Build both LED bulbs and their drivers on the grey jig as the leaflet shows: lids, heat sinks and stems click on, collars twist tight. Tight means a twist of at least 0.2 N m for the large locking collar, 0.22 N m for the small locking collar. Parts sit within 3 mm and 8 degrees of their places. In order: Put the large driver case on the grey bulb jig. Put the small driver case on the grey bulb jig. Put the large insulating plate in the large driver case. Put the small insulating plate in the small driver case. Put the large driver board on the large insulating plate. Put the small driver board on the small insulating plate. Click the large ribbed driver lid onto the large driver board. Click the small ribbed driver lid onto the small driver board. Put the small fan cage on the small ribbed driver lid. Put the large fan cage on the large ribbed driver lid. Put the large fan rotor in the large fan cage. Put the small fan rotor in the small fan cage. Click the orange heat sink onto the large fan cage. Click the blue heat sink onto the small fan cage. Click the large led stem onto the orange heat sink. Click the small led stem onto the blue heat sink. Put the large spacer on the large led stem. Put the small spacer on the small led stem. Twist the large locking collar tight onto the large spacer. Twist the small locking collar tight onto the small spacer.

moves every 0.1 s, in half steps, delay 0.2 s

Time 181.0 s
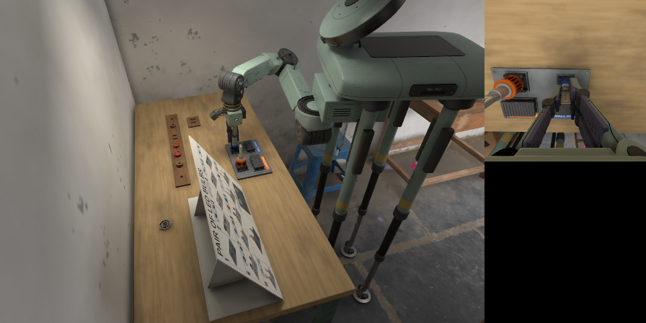C540 R489675489499600500472500596013e542629561

R500498500500500500512
hold
hold
hold
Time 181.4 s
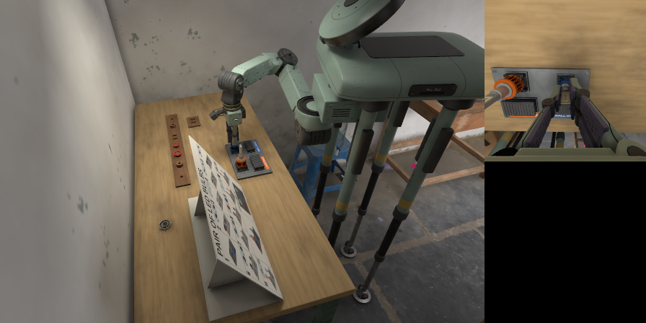C540 R489675489500600500472500596015e542628561

hold
hold
R500480500
R500458500
R498438500
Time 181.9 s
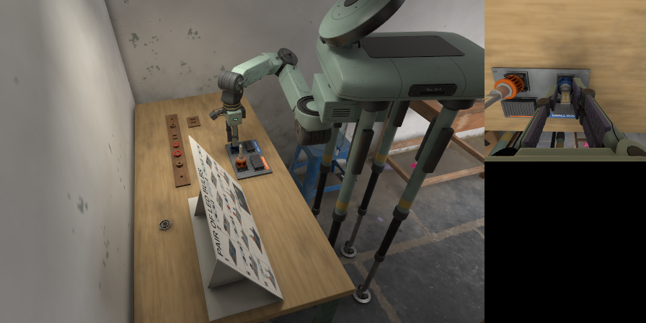C540 R489675489500600500472500596025e542628561

R492436500500498500500
R466454498500494500500
R434480494500492500520
R400502490500488498500
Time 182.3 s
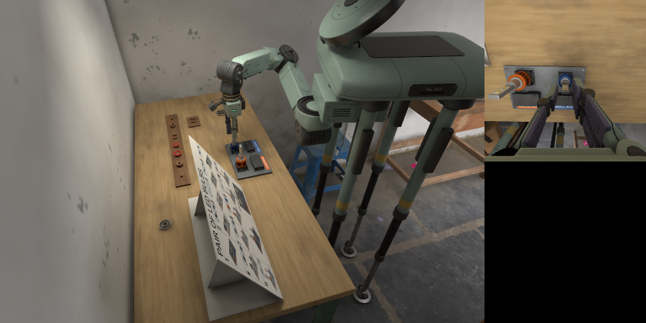C540 R489664489500600500471500596025e542624559

R380510488500486500500
R370516488500484502500
R368520488500484502500
R370524488500486502500
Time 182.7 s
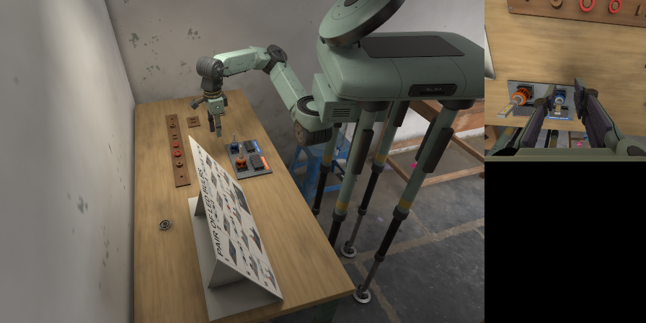C540 R470662487501600500464501593035e528622554

R372530486502486502500
R390536488502486504500
R418540492500488504500
R452536498
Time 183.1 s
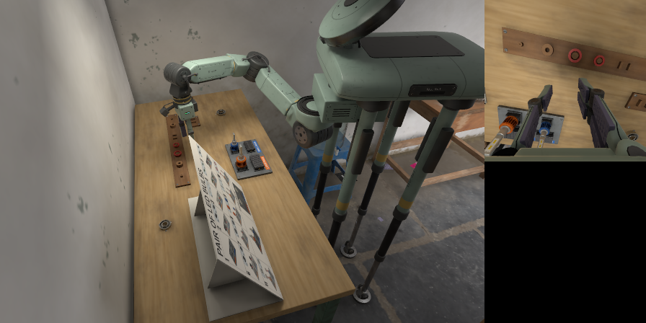C540 R443666485502600500454501589045e509625543

R482528500
R496518500
hold
R500504500
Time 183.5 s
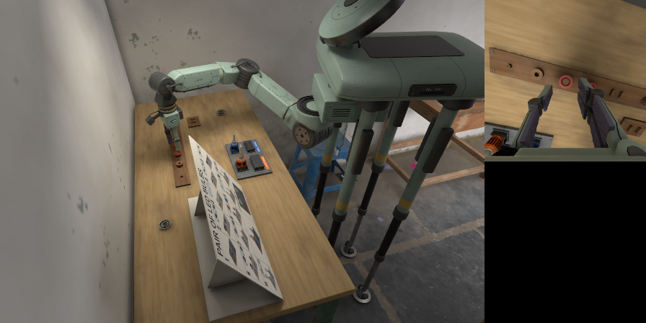C540 R432673484501600500450501586045e502629539

hold
hold
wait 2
R500514500
R500528502
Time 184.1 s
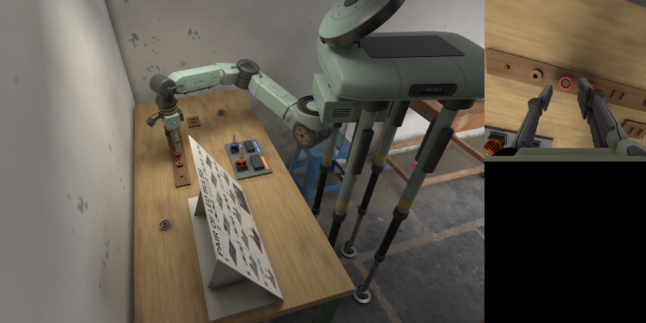C540 R432675484500600500450500586045e502630539

R500536502
R498534500
R500524500
R500516500
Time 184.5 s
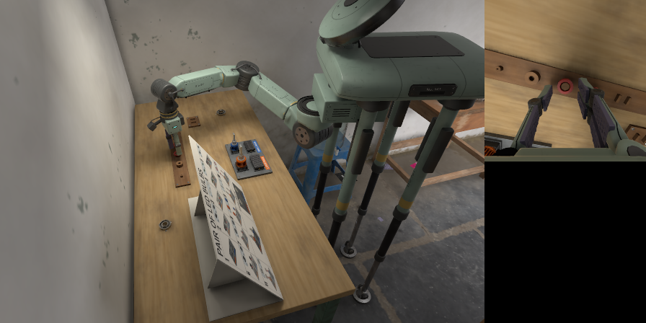C540 R432680484500600500449500586045e502632540

hold
R500504500
R500502500500500500481
hold
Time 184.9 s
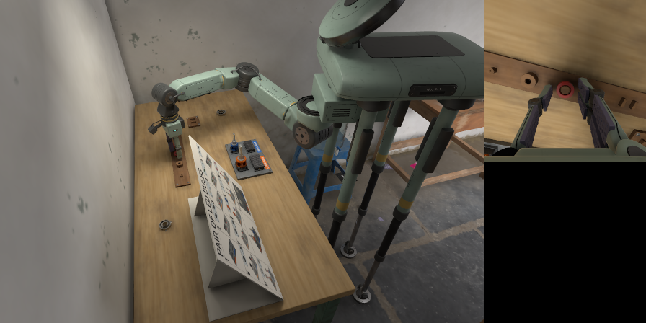C540 R432683484500600500450500586045e502634540

hold
hold
hold
hold
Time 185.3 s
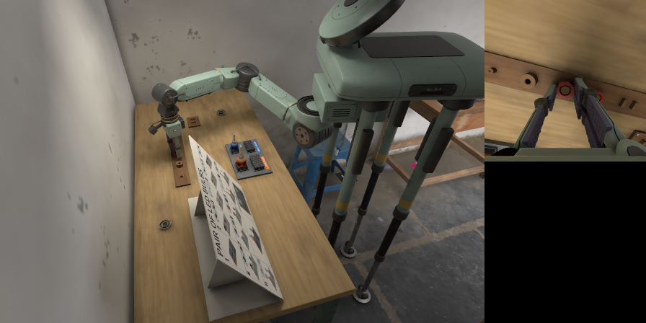C540 R432683484500600500450500586030e502634540

R500500500500500500494
hold
hold
hold
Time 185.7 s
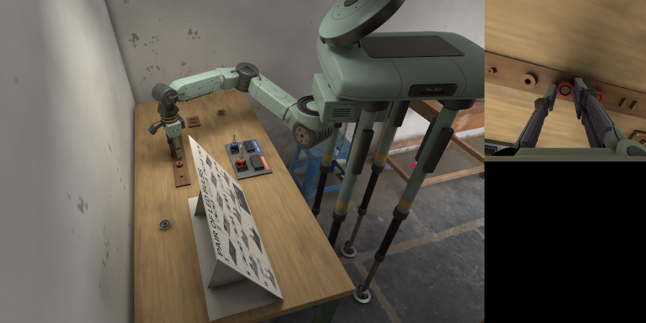C540 R432683484500600500450500586030e502634540

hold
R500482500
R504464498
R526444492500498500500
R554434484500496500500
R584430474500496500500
